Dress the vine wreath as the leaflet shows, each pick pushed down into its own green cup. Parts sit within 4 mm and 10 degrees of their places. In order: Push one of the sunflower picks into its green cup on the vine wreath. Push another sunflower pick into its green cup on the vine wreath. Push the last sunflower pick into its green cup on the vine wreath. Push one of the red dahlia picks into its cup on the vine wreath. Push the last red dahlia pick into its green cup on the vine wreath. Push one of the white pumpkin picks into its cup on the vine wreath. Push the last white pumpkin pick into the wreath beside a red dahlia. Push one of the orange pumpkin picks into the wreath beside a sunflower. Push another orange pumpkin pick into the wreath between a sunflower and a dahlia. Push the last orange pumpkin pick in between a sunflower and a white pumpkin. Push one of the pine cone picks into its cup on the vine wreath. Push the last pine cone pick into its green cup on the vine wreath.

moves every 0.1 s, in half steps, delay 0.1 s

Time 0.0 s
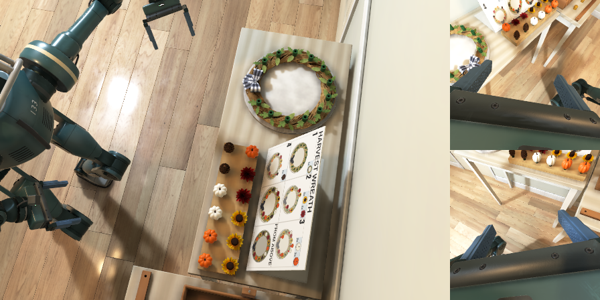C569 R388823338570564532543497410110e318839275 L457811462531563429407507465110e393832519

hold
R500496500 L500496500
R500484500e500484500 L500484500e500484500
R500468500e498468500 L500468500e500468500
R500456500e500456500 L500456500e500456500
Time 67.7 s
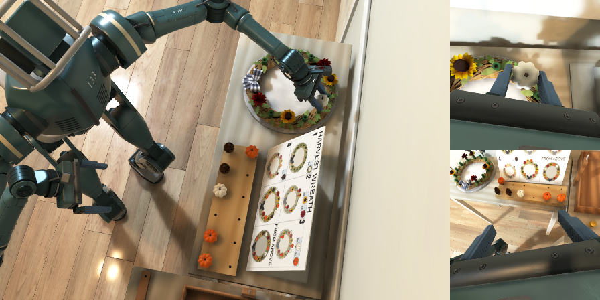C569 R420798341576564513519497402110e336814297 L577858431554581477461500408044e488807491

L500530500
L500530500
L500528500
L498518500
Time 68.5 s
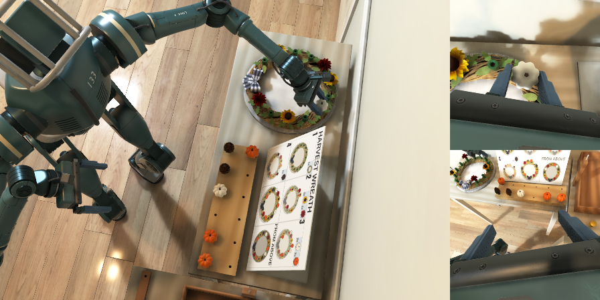C569 R420798341576564513519497402110e336814297 L577866431555580477461500408044e488810490

hold
hold
hold
hold
L493476503
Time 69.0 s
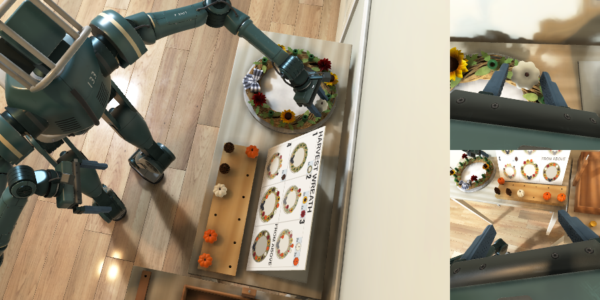C569 R420798341576564513519497402110e336814297 L577867431555580476460500408056e488810490

L483452502500500500504
L458440494500502502500
L430446482501506502500
L411468467502510500500
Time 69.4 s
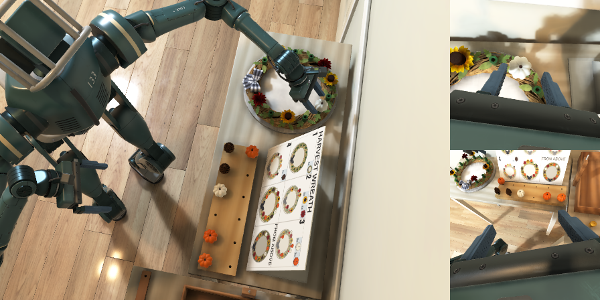C569 R420798341576564513519497402110e336814297 L571857430554581475459500409060e487806494

L402492455500514500500
L397506447500514502500
L400508444501514502500
L404508437501514502500
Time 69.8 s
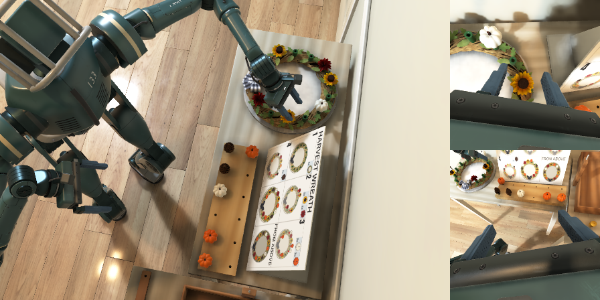C569 R420798341576564513519497402110e336814297 L550854421552581471450500413060e483802501

L410506430500516502500
L415506423500516502500
L421506418501516502500e524520460
L426506413501518502500
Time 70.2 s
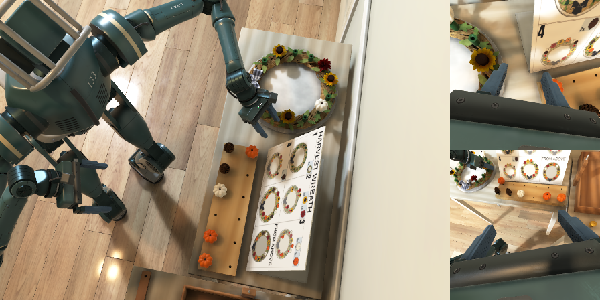C569 R420798341576564513519497402110e336814297 L530856405547581466441500419060e484805498

L428504411500516500500
L428506411500516500500
L428504411501516502500
L430504412501516502500
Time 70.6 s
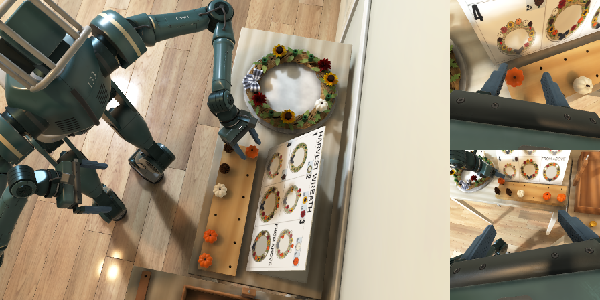C569 R420798341576564513519497402110e336814297 L514857386542582461431501427060e490812485

L432506412500516500500
L432510412500514500500e510524412
L434512415500510502500e505524409
L445512430e500520422
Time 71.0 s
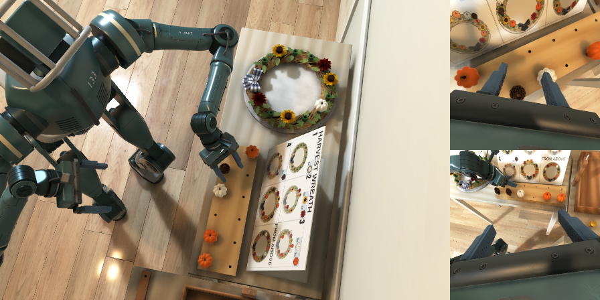C569 R420798341576564513519497402110e336814297 L499858367537582457424501435060e493818467

L460512452500504500500
L479506475
hold
L500500500
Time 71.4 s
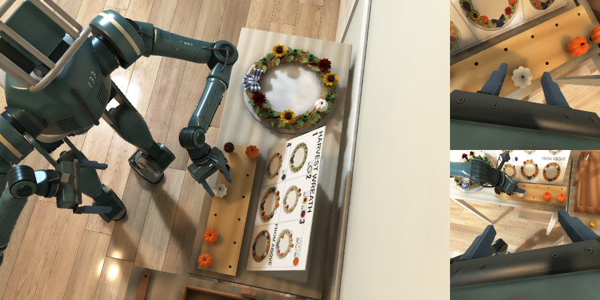C569 R420798341576564513519497402110e336814297 L492860358536582456422501437060e493822454

hold
L500502500500500500496
L500518500
L500536500
L500548500
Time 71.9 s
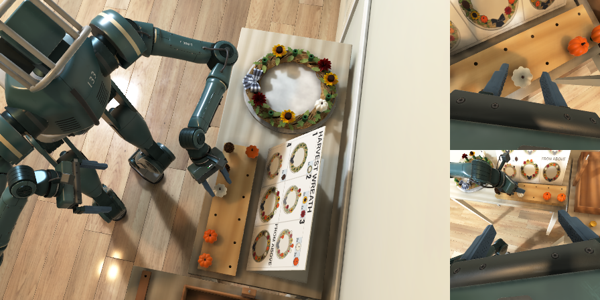C569 R420798341576564513519497402110e336814297 L492861358536582456422501437056e493822454

L500546500
L500538500
L500526500
L500514500
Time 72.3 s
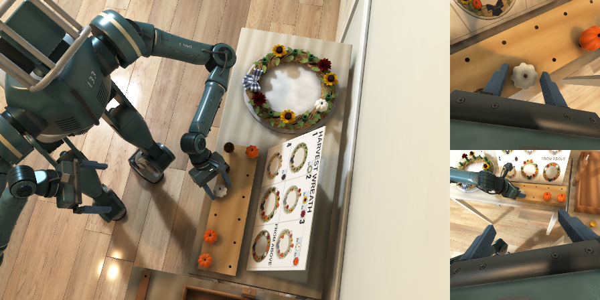C569 R420798341576564513519497402110e336814297 L492871358536582456423501437056e491826455

L500504500
hold
L500500500500500500493
hold
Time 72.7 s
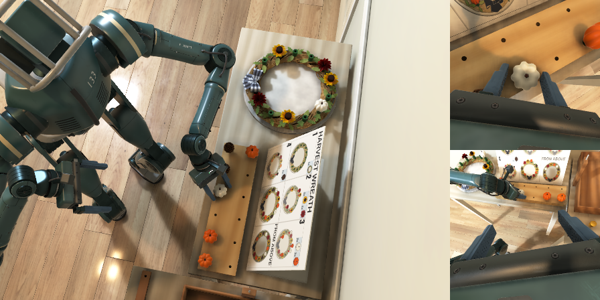C569 R420798341576564513519497402110e336814297 L492873358536582456423501437056e491827455

L500500500500500500493
L500500500500500500493
L500500500500500500493
hold
